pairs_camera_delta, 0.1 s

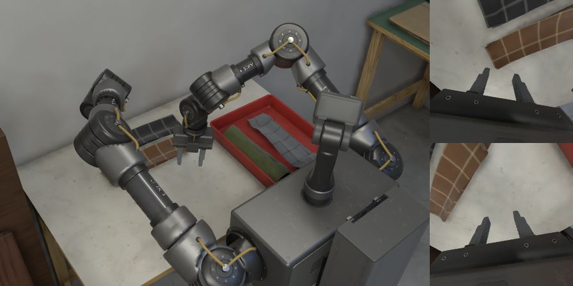R -73 52 1555, -12 72 68, 99 7 10, 51. L -302 47 1548, 6 72 69, 100 -5 -3, 50. Base. Camera 1212, 3 -72 -69

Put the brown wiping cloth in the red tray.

R: position x=-8 y=-20 z=+33 rotation rx=+0.3 ry=-5.8 rz=-5.5 grip=+4 | L: position x=-1 y=+3 z=+10 rotation rx=+0.3 ry=-5.8 rz=-5.5 grip=+4
